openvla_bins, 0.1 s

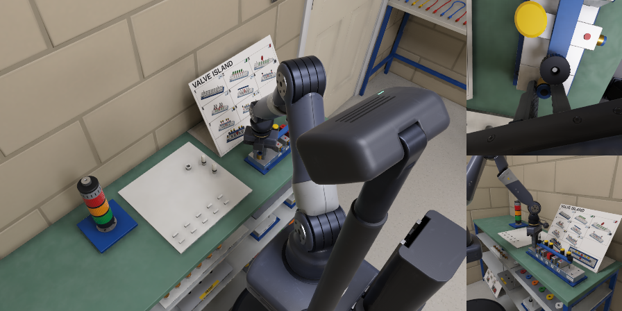R 95 -2 1384, 1 62 78, 97 18 -16, 19. Base. Camera 1904, 0 -65 -76

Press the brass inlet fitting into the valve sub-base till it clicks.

128 128 128 128 128 128 68 128 128 128
